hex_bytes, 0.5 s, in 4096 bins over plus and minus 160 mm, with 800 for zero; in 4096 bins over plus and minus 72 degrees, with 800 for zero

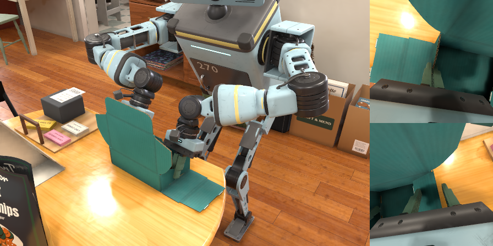R -195 622 904, -37 82 -44, -76 0 65, 51. L -31 662 790, -26 91 -31, -77 0 64, 2. Base. Camera 690, 0 52 85, 100 0 0

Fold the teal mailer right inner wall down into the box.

730837932802804803B99800800800800800800FFF800800800
